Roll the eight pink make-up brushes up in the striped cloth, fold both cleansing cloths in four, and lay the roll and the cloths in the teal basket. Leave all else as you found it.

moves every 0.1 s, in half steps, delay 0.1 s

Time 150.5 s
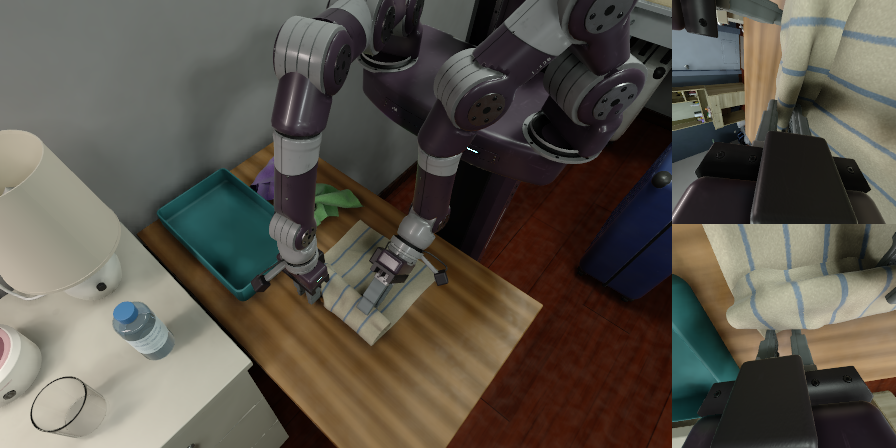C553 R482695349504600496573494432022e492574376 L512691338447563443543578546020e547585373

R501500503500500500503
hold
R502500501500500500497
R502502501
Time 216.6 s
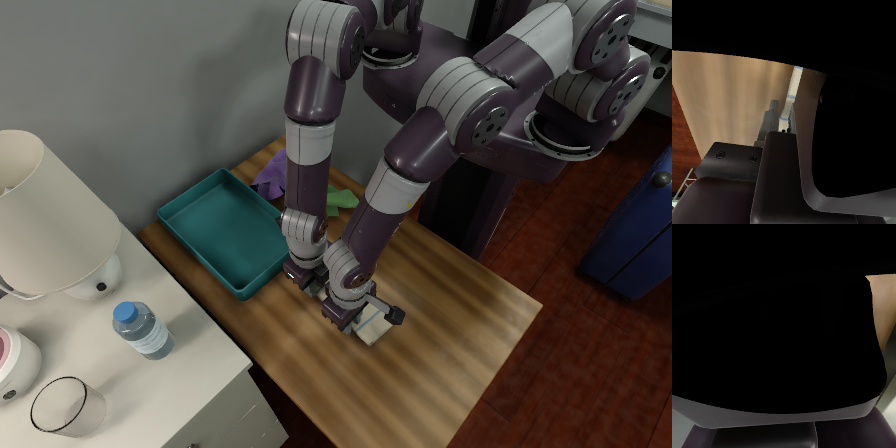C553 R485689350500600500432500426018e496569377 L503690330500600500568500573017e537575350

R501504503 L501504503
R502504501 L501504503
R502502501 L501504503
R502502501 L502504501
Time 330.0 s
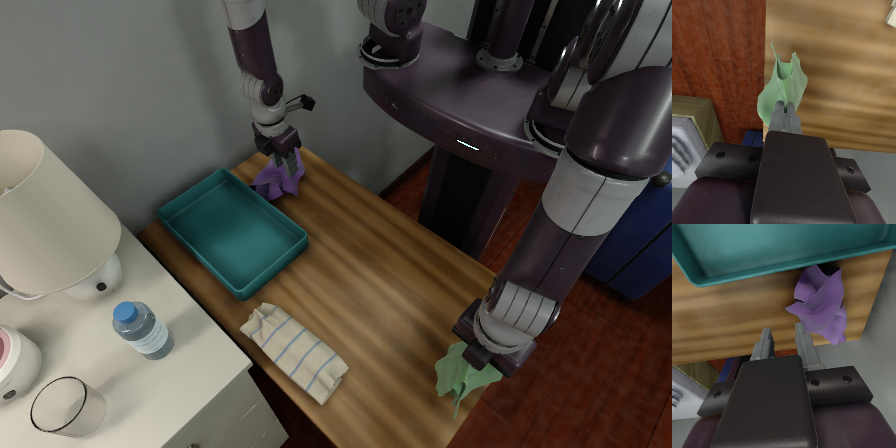C553 R468667417507599508426500568033e470541416 L554664303504600504431500572003e565542327

hold
hold
hold
hold
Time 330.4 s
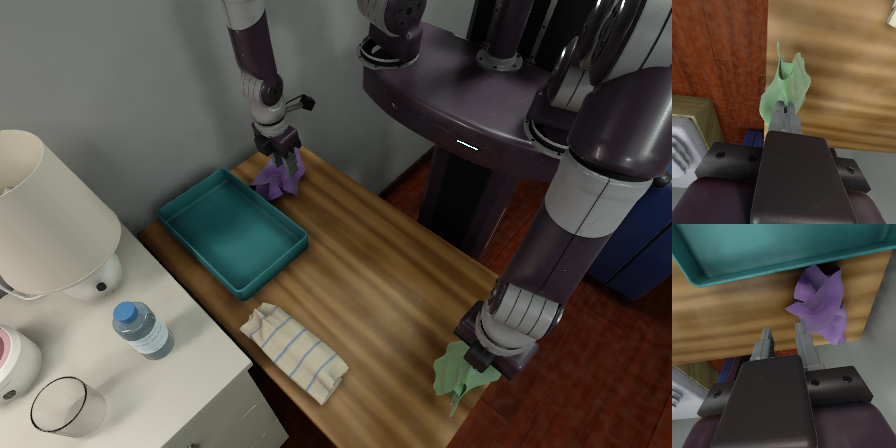C553 R468667417507599508426500568033e470541416 L554664303504600504431499572003e565543327

hold
hold
hold
hold
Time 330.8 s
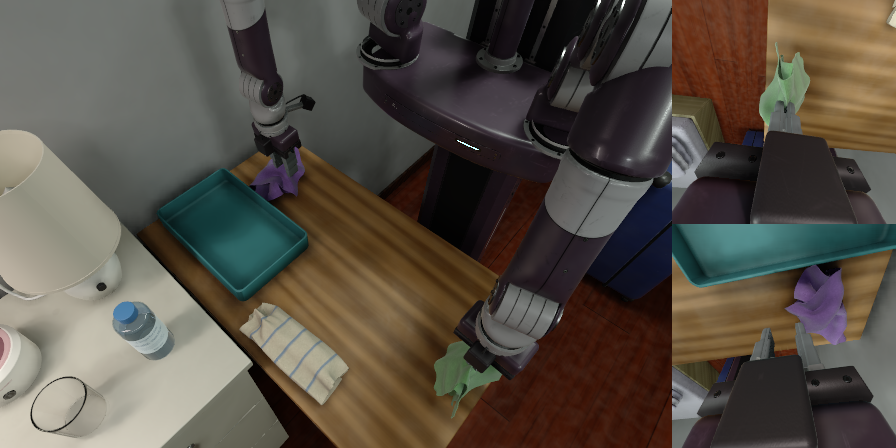C553 R468667417507599508426500568033e470541416 L554664303504600504431499572003e565543327

hold
hold
hold
L504498500497500496500
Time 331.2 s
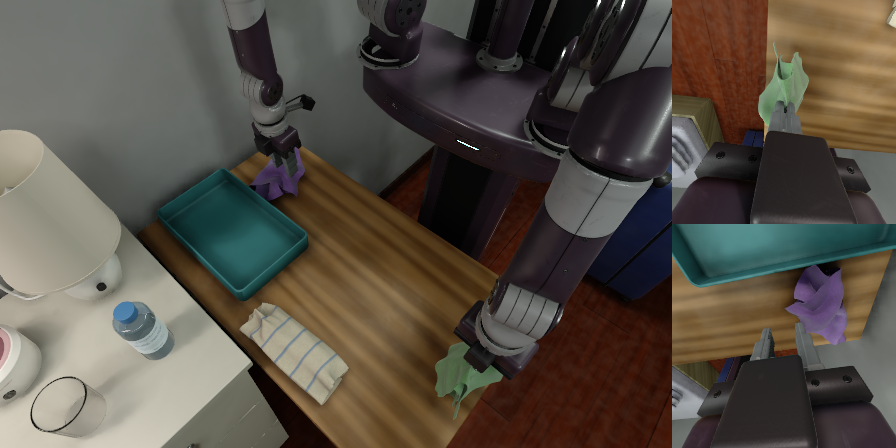C553 R468667417507599508426500568033e470541416 L554664303504600504431499572003e565543327

L504500500493500492500
L505500498488500487500
L506500496484502483500
L509502496481502479500
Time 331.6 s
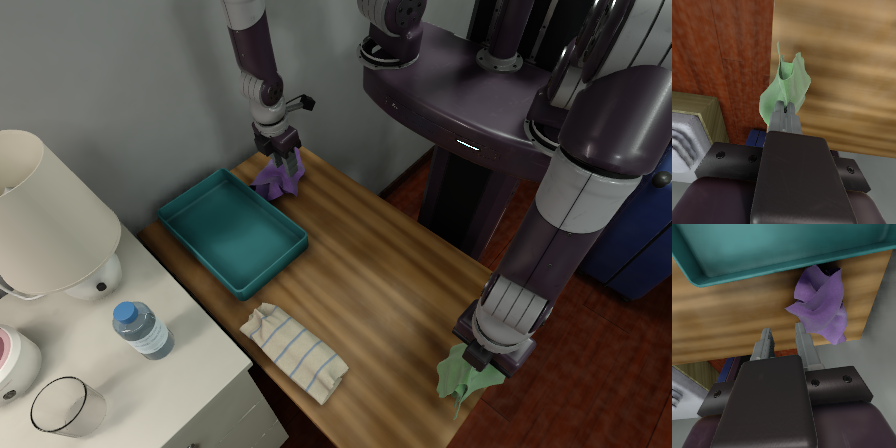C553 R468667417507599508426500568033e470541416 L555664302510599498431508572003e562543329

L509502496481502479500
L507500495480502481500
L507500495480502481500
L508500493480502481500
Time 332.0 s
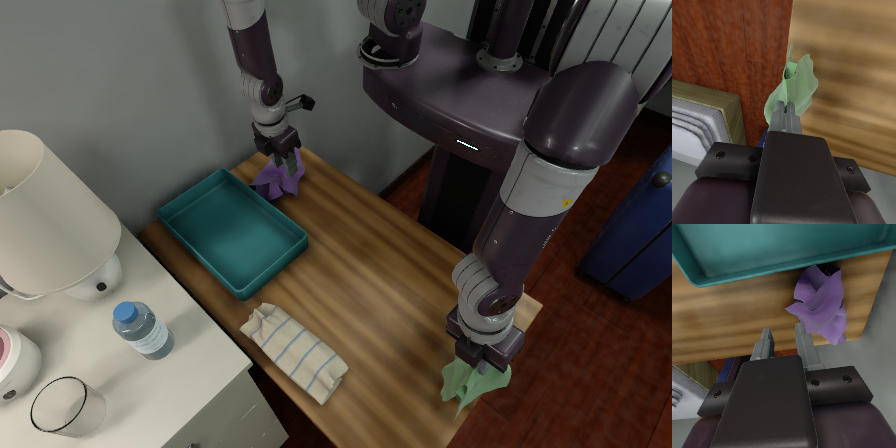C553 R468667417507599508426500568033e470541416 L556665301524596485435527571003e557545333

L509500496481500479500
L509500496481500479500
L507498495480502481500
L507498495480502481500
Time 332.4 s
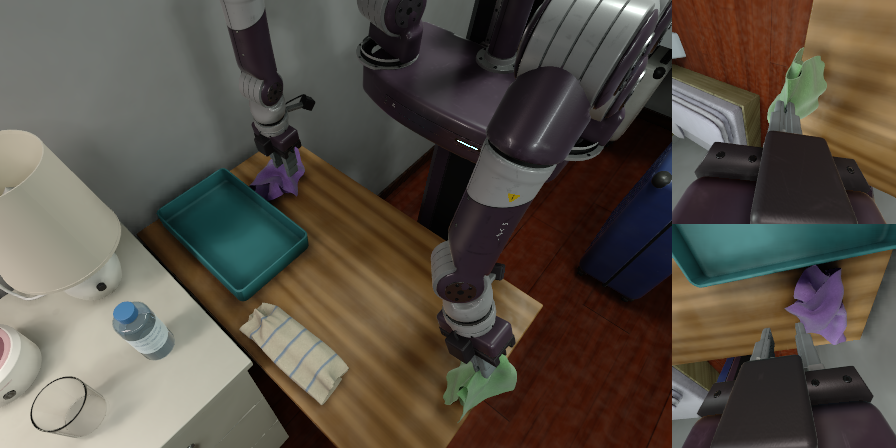C553 R468667417507599508426500568033e470541416 L558665300537589472440546566003e552550336

L506498496482502482500
L505498498485502486500
L504498500489500490500
hold
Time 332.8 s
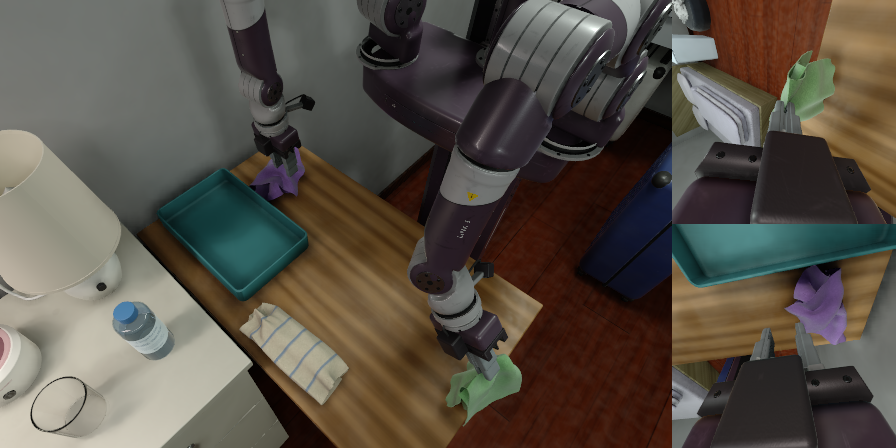C553 R468667417507599508426500568033e470541416 L559665299547580462447560561003e547554338

hold
hold
hold
L498506504501500498500
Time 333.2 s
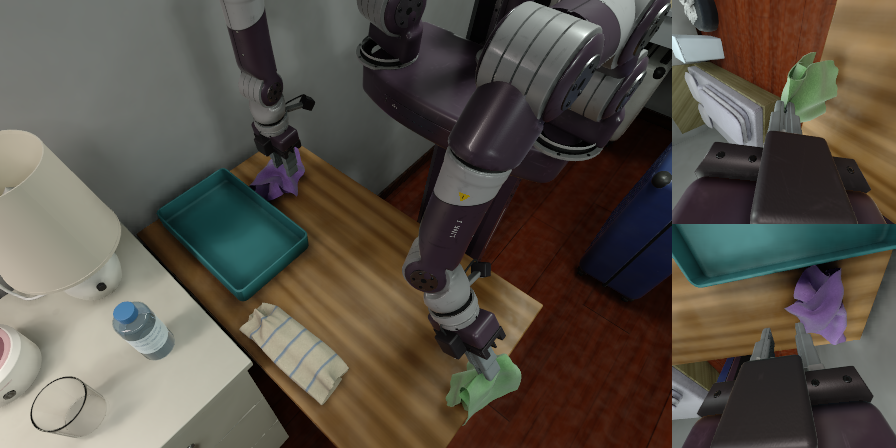C553 R468667417507599508426500568033e470541416 L559665299548579461448561560003e547554338

L493514510
L485524517
L478530522500502500500
L473528527
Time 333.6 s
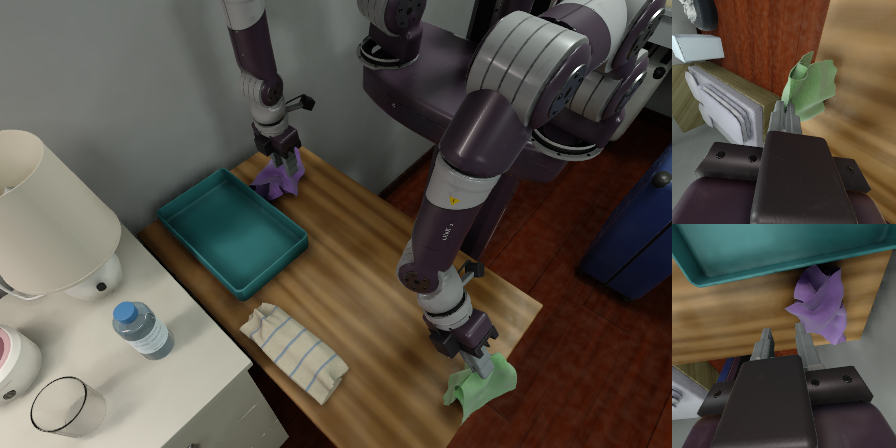C553 R468667417507599508426500568033e470541416 L556669301549579462448561560003e543559339

L470524529
L469522531
L470524532
L471526530
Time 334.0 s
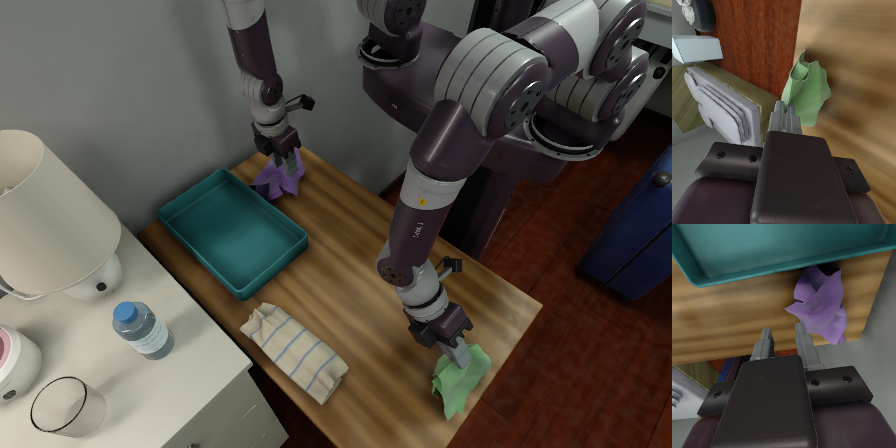C553 R467667417507599508426500568033e470541416 L548676309548578461449561560003e537564344

L470528529
L472530529
L475532528
L476532526
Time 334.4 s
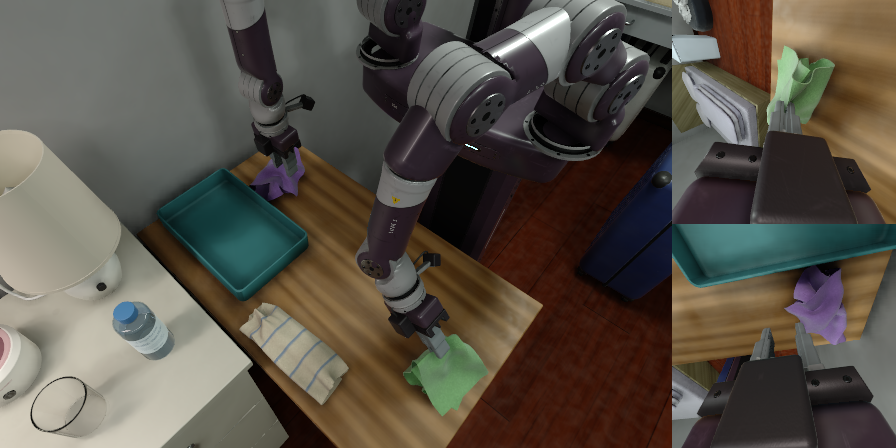C553 R467667417507599508426500568033e470541416 L543681314549578461449561560003e532571348

L475534523
L478536522
L480536521
L485530517
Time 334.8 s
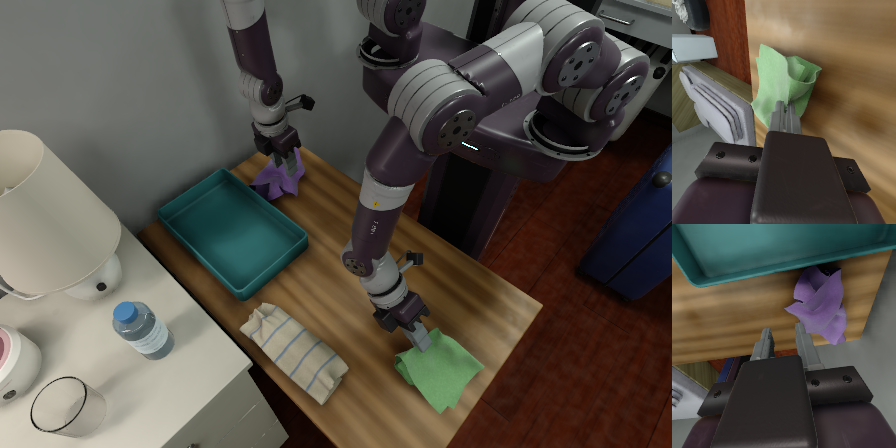C553 R467667417507599508426500568033e470541416 L537689319549578461449561560003e528579352

L490520511
L496508504
L501502503
hold
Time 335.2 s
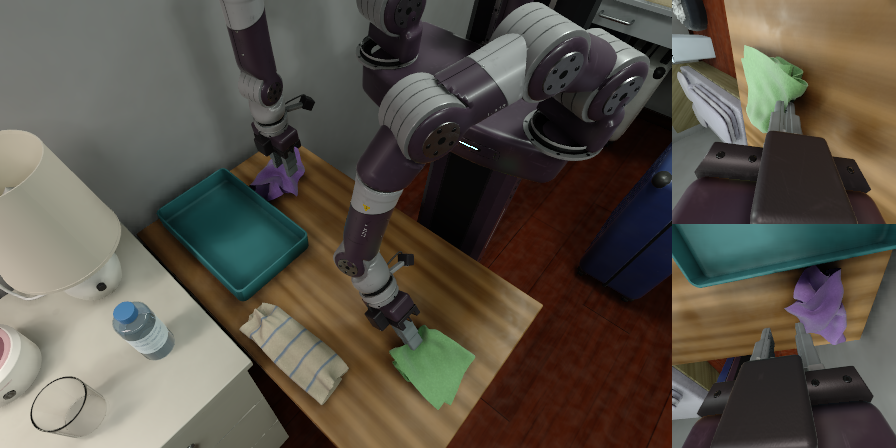C553 R467667417507599508426500568033e470541416 L535693321548579461449561560003e527582353

hold
hold
L499500502
L496502503
hold
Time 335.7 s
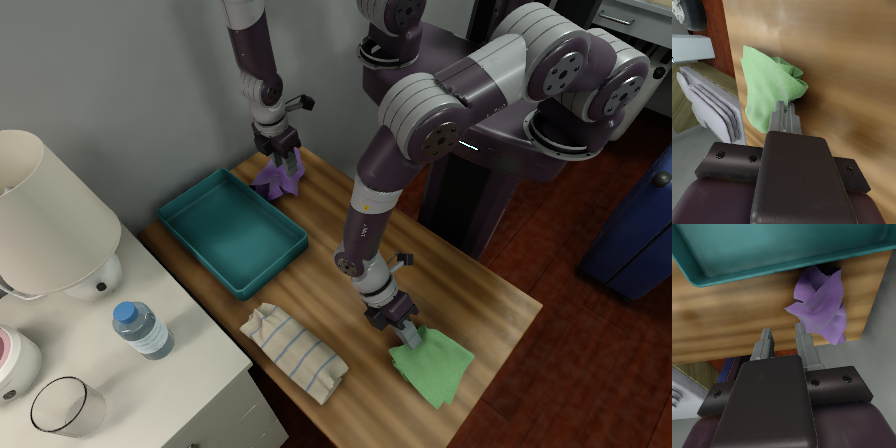C553 R467667417507599508426500568033e470541416 L534693321548579461449561560003e526582354

hold
hold
L503500499500498500515
hold
hold
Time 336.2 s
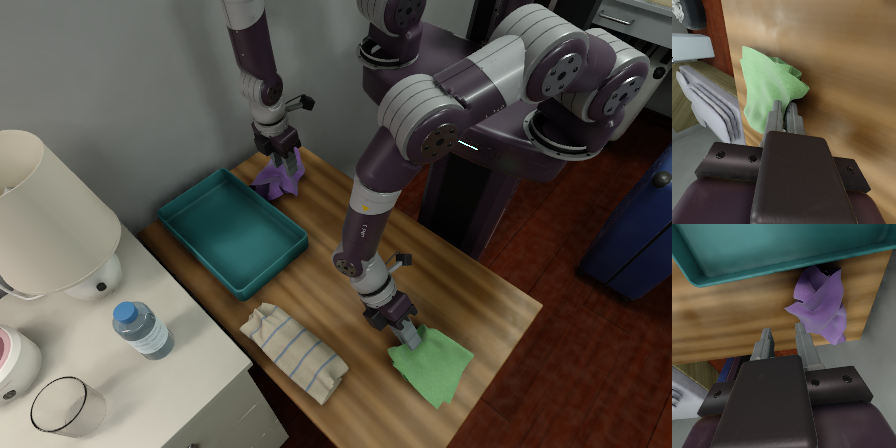C553 R467667417507599508426500568033e470541416 L534694321549579462448561560018e526582353

L502498501
hold
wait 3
L497492505501500503500
L492484512504500506503
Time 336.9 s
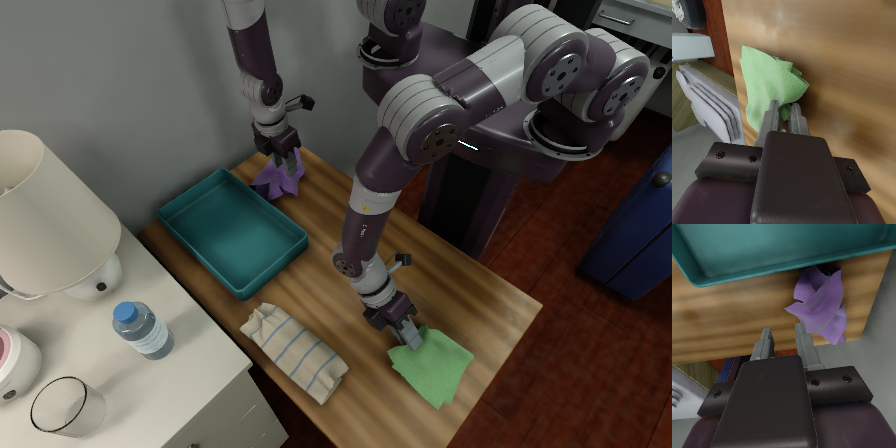C553 R467667417507599508426500568033e470541416 L534693322548579462448561560018e526582354

L487474518510500512500
L485464521516500517500
L487462516520498523500
L493464510523498525500
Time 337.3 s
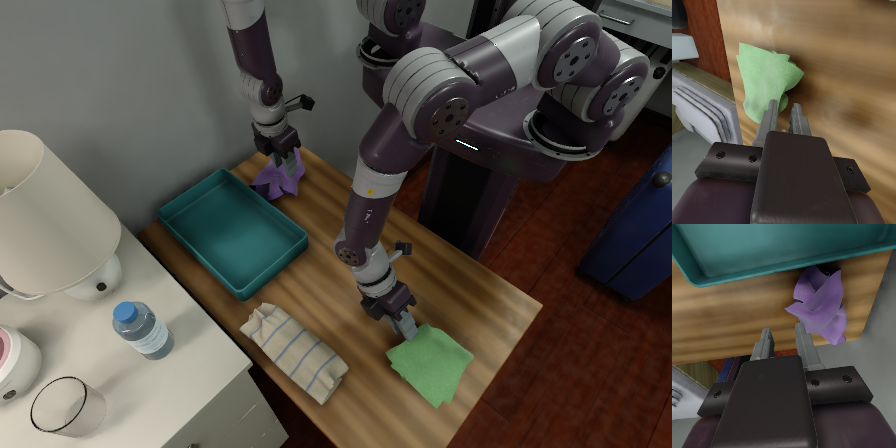C553 R467667417507599508426500568033e470541416 L530686326538588470441548565021e529570353

L499466506525498526500
L505468503527498527500
L510470498527498527500
L512470495525496526500
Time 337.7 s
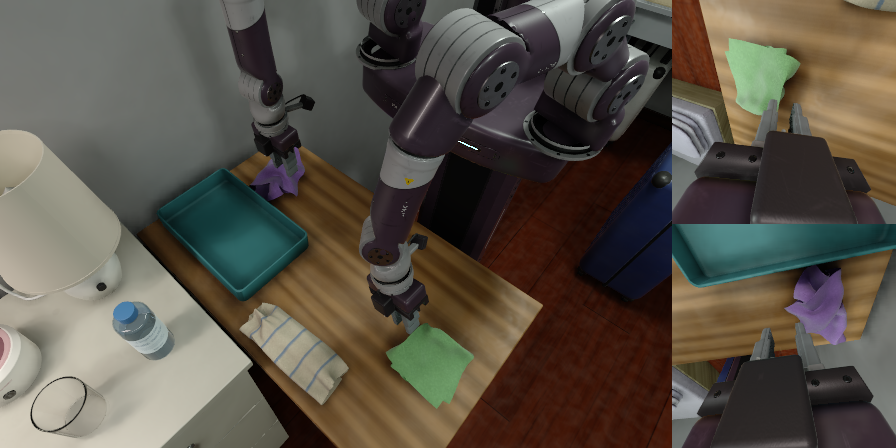C553 R468667417507599508426500568033e470541416 L531680326520597488434523572021e537557346

L512476495519496521500
L508484497513498513500
L505490498
L503496499501500503500
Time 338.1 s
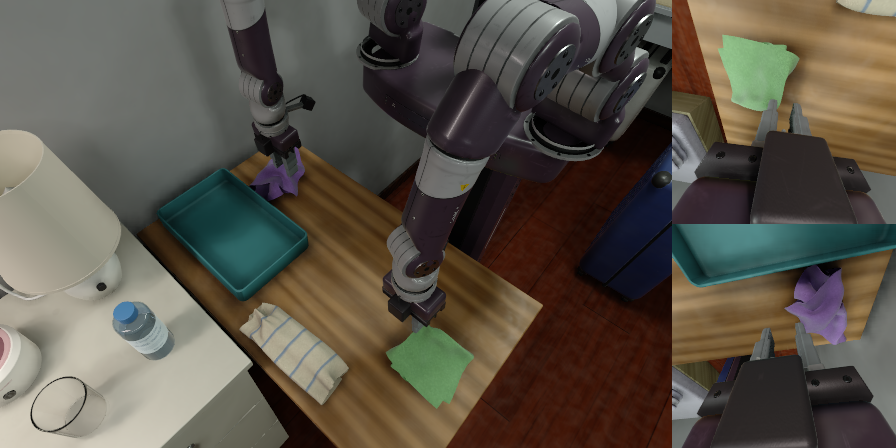C553 R468667417507599508426500568033e470541416 L532676325510599498431508572021e543552340

hold
hold
L509500500502500501500
L515504496502500501505
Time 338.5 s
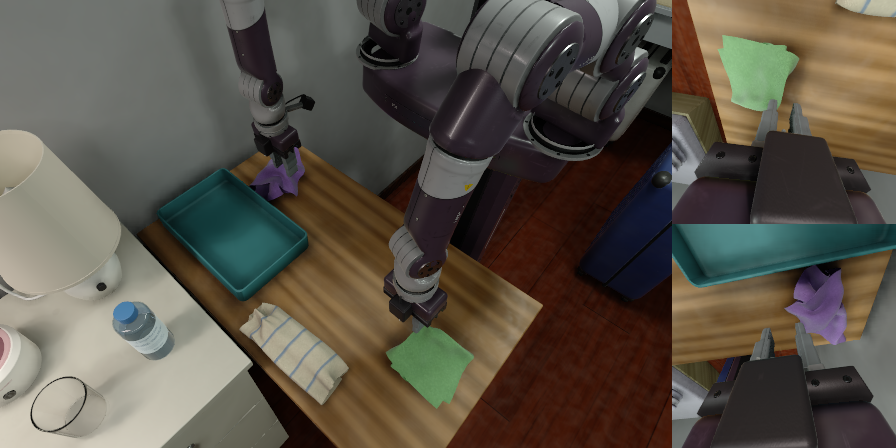C553 R467667417507599508426500568033e470541416 L533676325509600498431508572021e543552340

L525510495503500504500
L532514494504500506510
L538514492504498506500
L538514492504498504503
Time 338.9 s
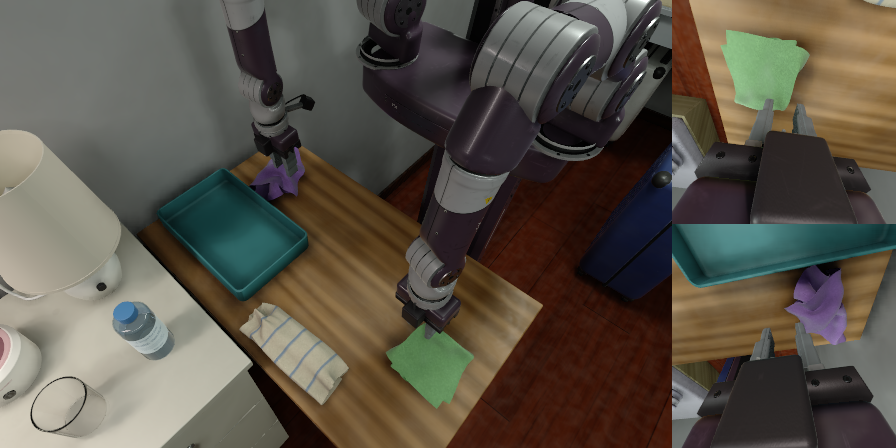C553 R468667417507599508426500568033e470541416 L539679323506600500431504572031e547553335

L534520495504500504500
L529524496502500505500
L520530501
L509536504
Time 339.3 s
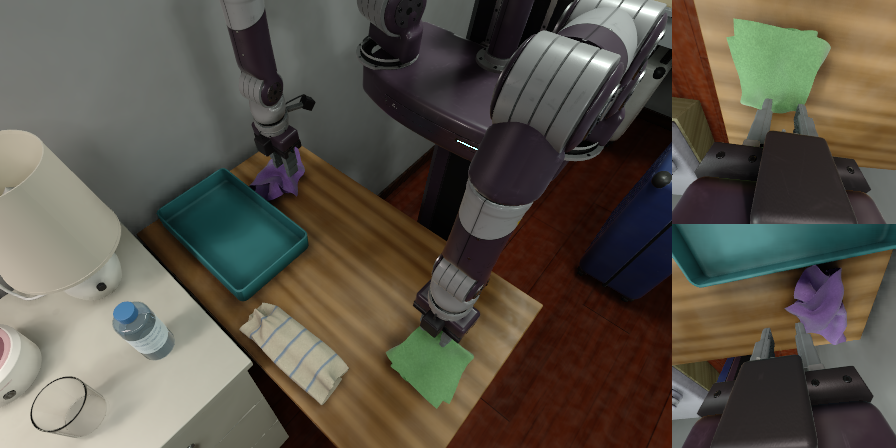C553 R468667417507599508426500568033e470541416 L545685323503600502430500572034e549558329

L500538509
L496536512499500502500
L497526510e498528508
Re500502500 L499518506497500501500e503520513
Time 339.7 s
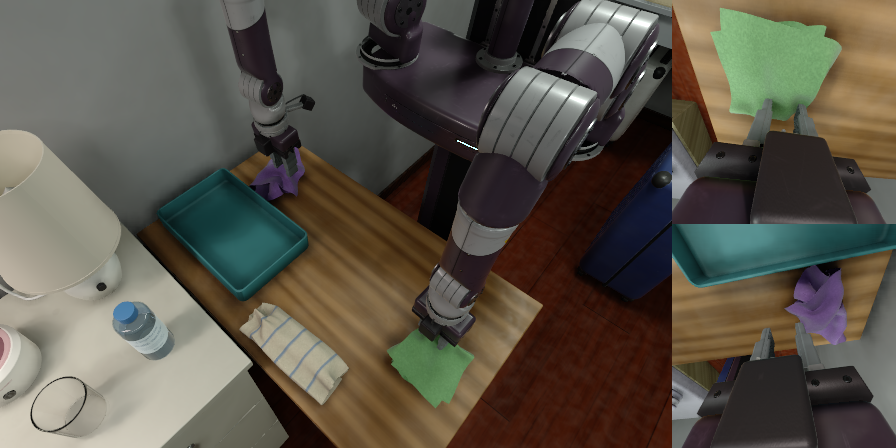C553 R467667416507599507426500568033e470541416 L544692324502600502430500572034e548565329

L500508504e502510505
hold
hold
hold
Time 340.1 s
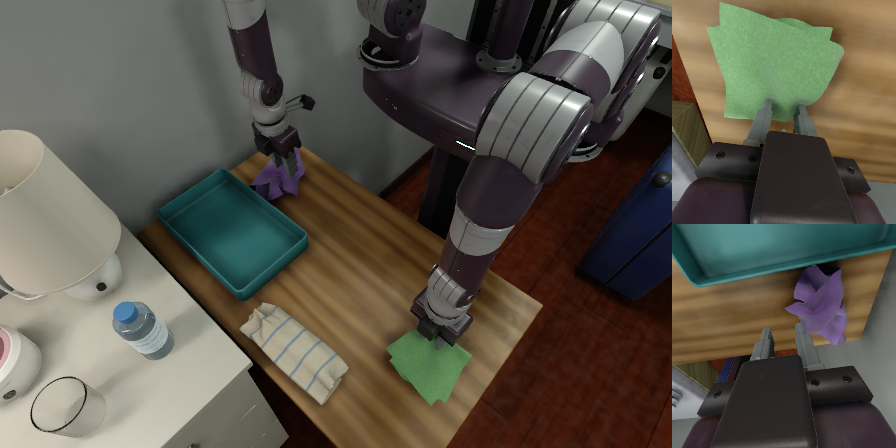C553 R468667417507599508426500568033e470541416 L544694325502600502430500572034e548567330

hold
L502502501
L502506501
L502508501
L502508501
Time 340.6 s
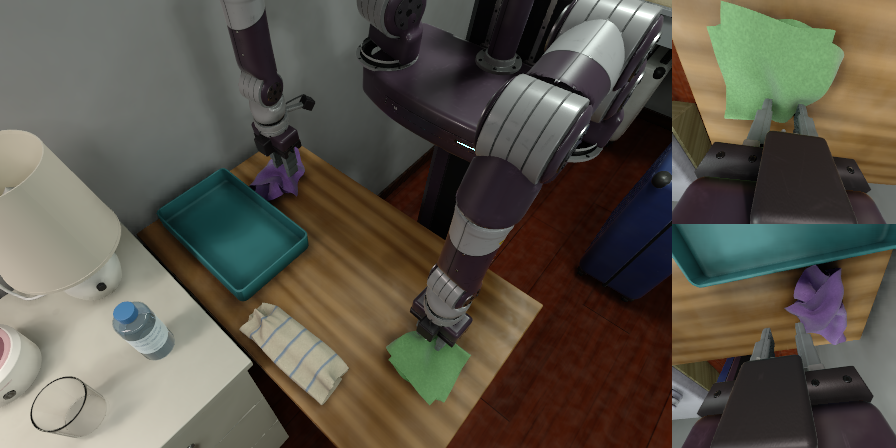C553 R468667417507599508426500568033e470541416 L544695325502600501430500572034e549568331

L504508502
L502508501
L502506501
L502506501
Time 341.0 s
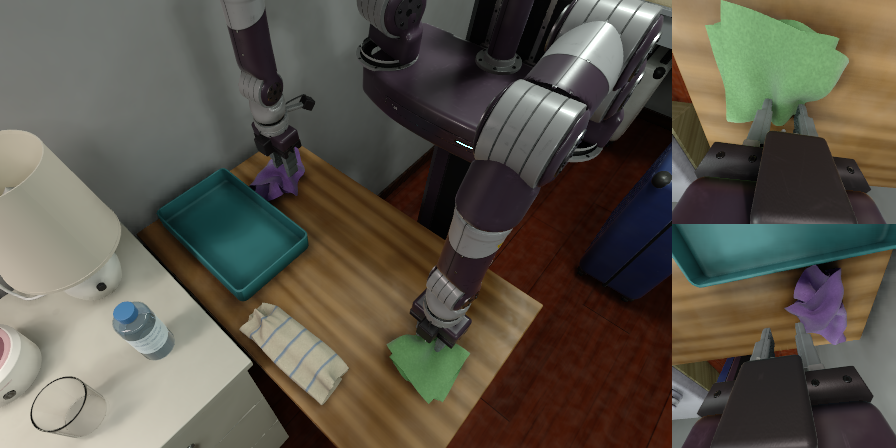C553 R468667417507599508426500568033e470541416 L544696325502600501430500572034e549569331

L502506501
hold
L501508503
hold
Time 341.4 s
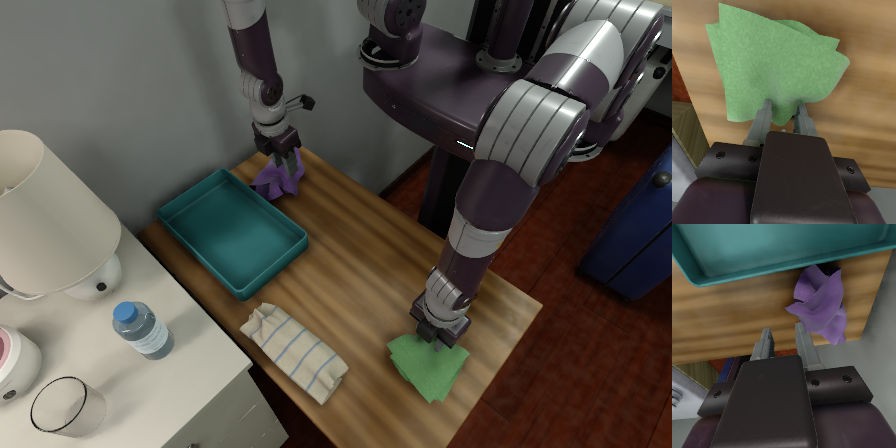C553 R468667417507599507426500568033e470541416 L544696325502600501430501572034e549570332

hold
L504508502
hold
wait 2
L502500501500500500500
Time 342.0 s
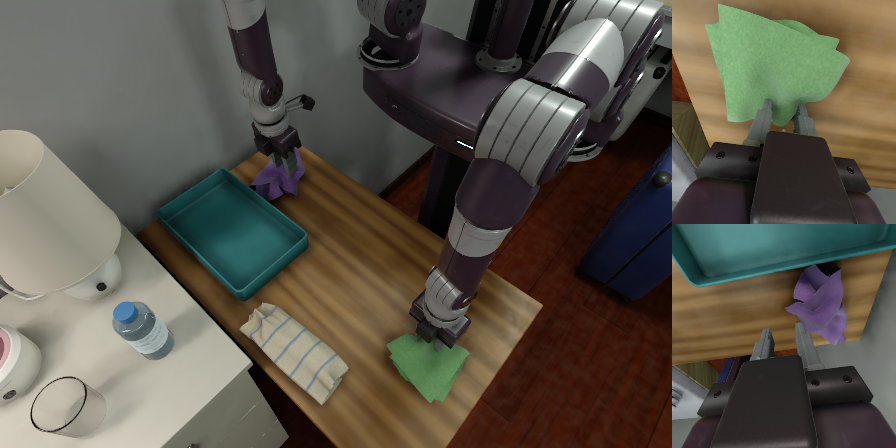C553 R468667417507599507426500568033e470541416 L544696325502600501430501572034e549570332

hold
L502500501501500503500
hold
hold
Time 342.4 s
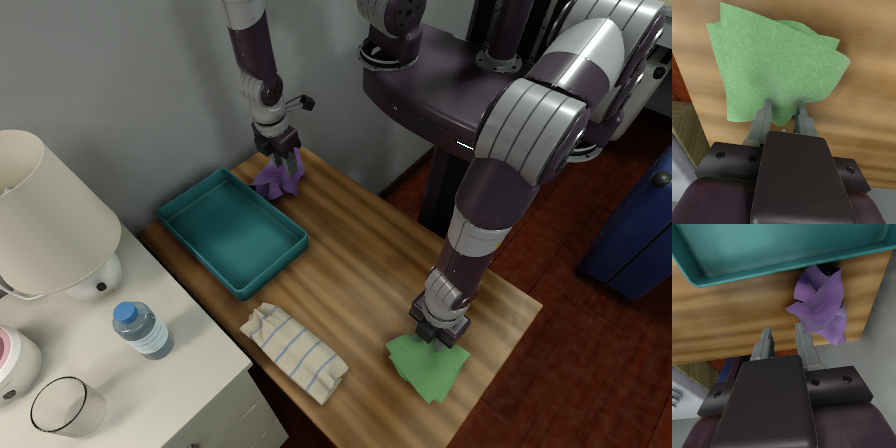C553 R468667417507599508426500568033e470541416 L544696325501600501430500572034e549569331

Le502504501
Le507504508
L501498503e509502509
L503494504e507498508
L501480503502500501500e504484504
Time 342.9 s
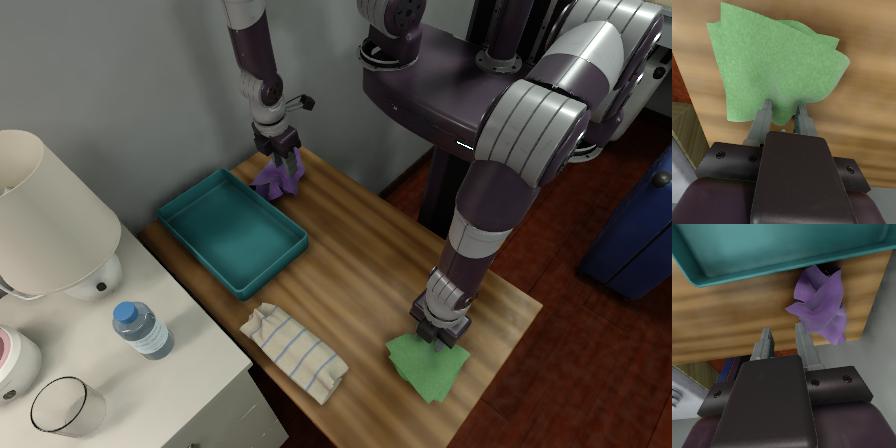C553 R468667417507599508426500568033e470541416 L544696325501600501430500572034e550569332

L497462501
L491452500502500501500
L483450498
L479456496503500499500
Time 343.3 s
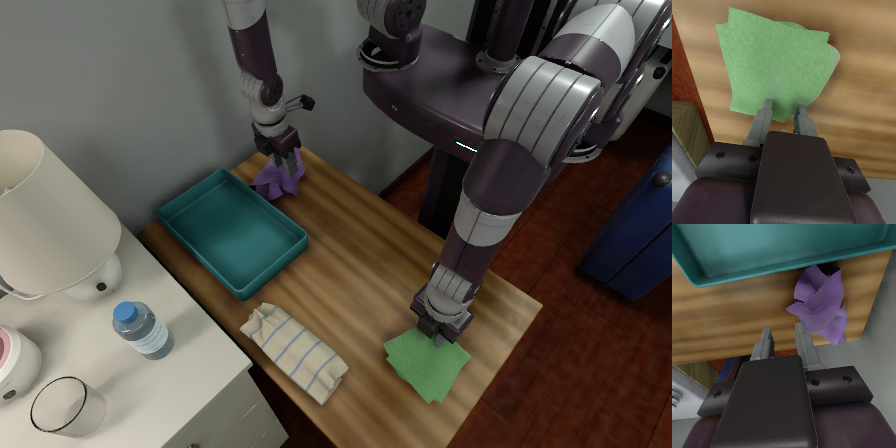C553 R468667417507599508426500568033e470541416 L542688325501600502430500572034e551561335

L486468497
L492480498
hold
L500498500
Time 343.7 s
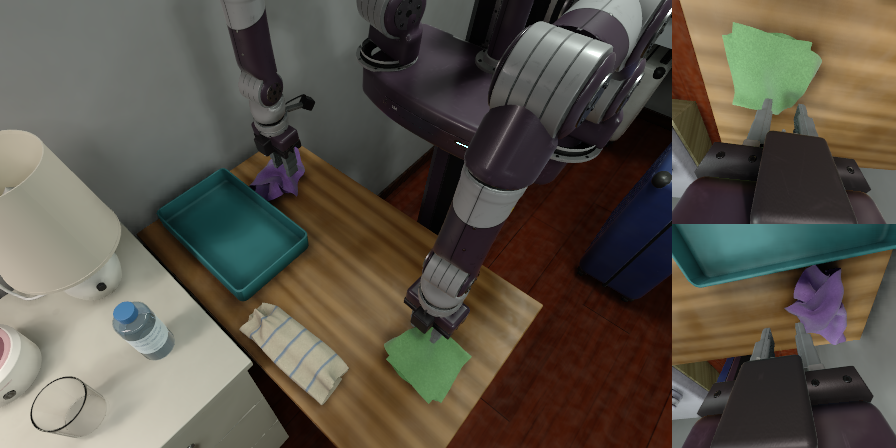C553 R468667417507599508426500568033e470541416 L539682324502600503430499572034e551557336

hold
hold
R503506504499504502500 L496492503503494499500
R504516506498508504497 L488482505504488497500
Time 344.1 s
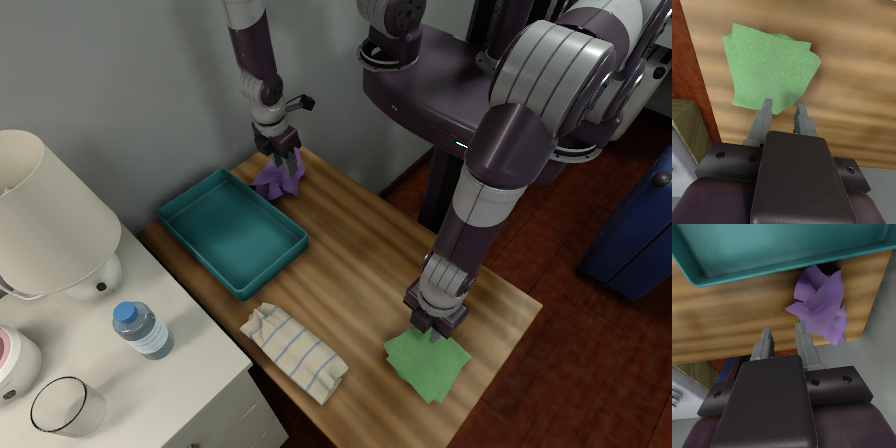C553 R468667417507599507427500568033e470542416 L539682324502600503430499571034e550557336

R504526511496514504500 L479470510507478495500
R506536514495518506500 L471462512510470494500
R508540515494520508500 L468458515510466494500
R510542516494520508500 L468458515510466494500
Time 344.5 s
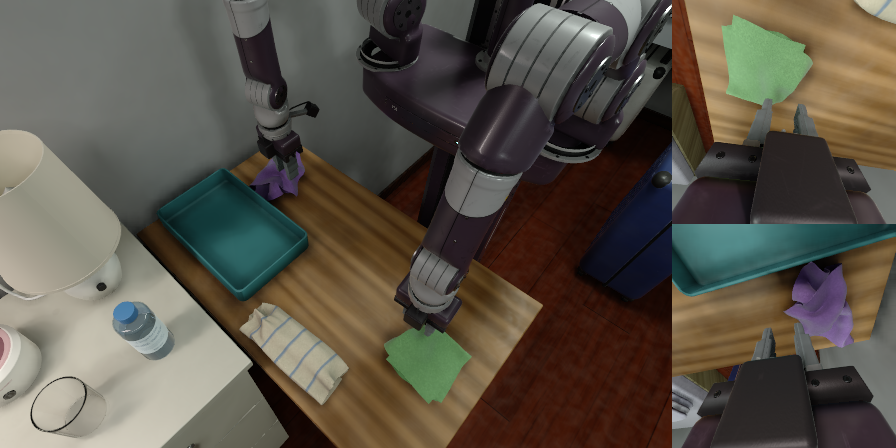C553 R468674419504600504435499576030e473549421 L534675326505599509418499557034e549552339

R510542516494516508500 L467458512512466495500
R507540513493512505500 L467458512513468493500
R506530510494506504500 L475468510510476494500
R505520507496502503500 L483478507506484496500
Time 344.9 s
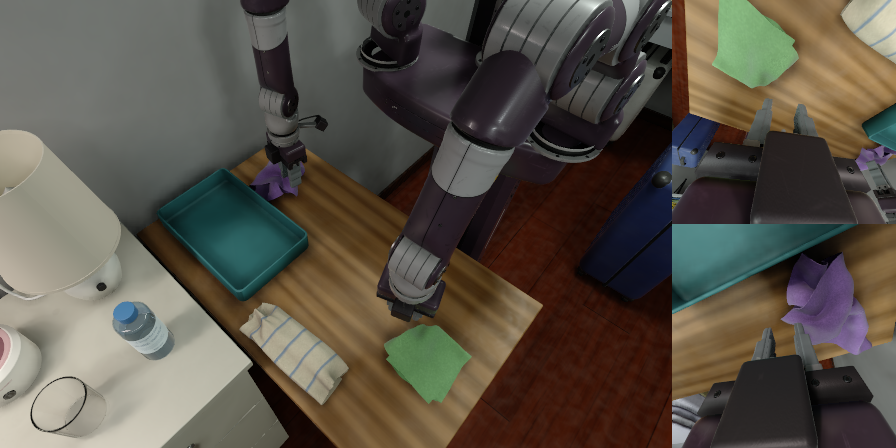C553 R469684422499600498444501583030e478558426 L526666329507598518406500534034e548549341

R505510503498500504500 L494488504503492499500
hold
hold
R502498501
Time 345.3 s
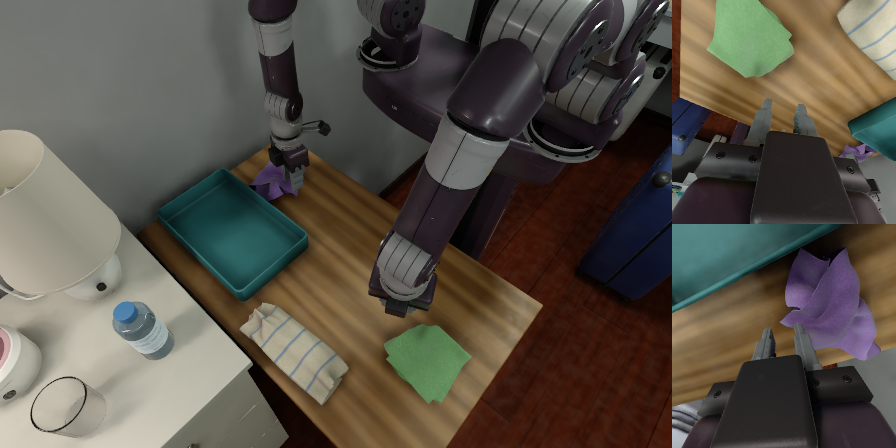C553 R470686422497600497444501583030e480559427 L525665329506598520405500531034e548548341

R500502500
R501516503
R503530504
R504536502
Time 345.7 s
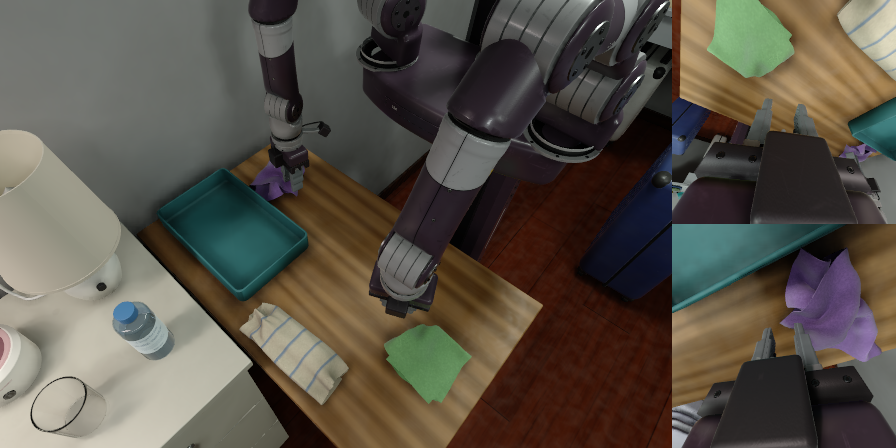C553 R469688422498600497444501583030e480563427 L525665329506598520405500531034e548548341

R504532502
R504520502
hold
hold
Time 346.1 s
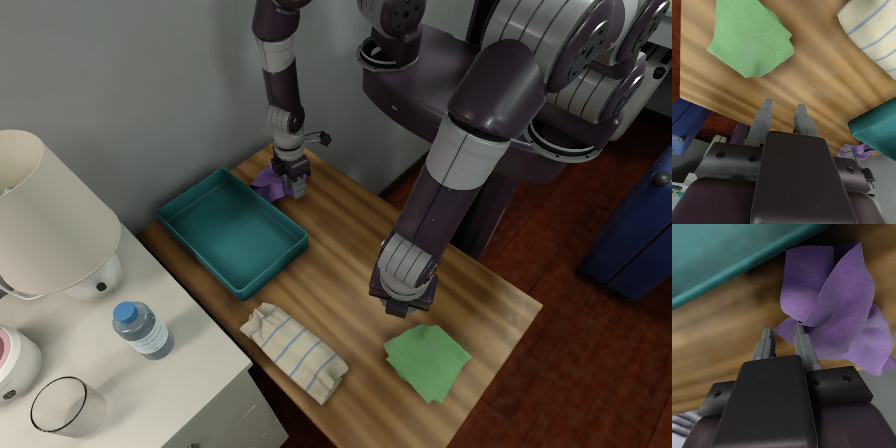C553 R470694422498600498444501583030e480568428 L525665329506598520405500531034e548548341

hold
hold
hold
R500500500
R502502501
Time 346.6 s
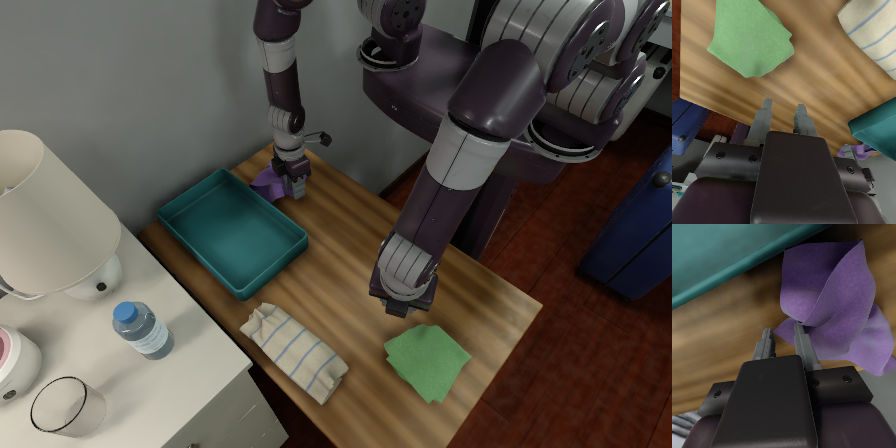C553 R470694422498600497444501583030e480568428 L525665329506598520405500531034e548548341

R502504501
hold
R502502501
R502502501
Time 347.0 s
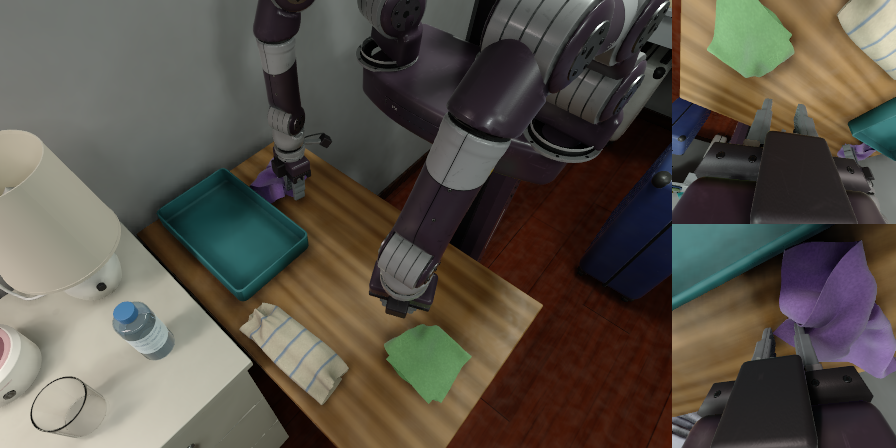C553 R470695422497600497444501583030e480569428 L525665329506598520405500531034e548548341

R502502501500500500496
R502502501
R502502501500500500496
R502502501
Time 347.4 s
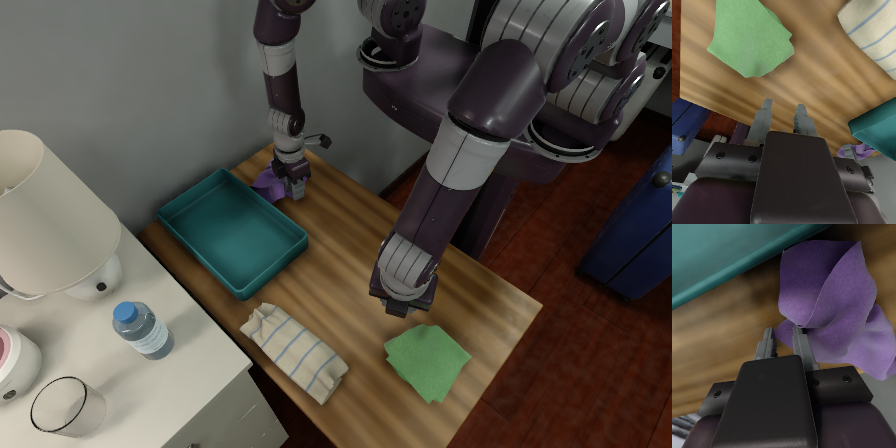C553 R470696422498600498444501583022e480570428 L525665329506598520405500531034e548548341

R502502501500500500495
hold
R502502501500500500496
hold
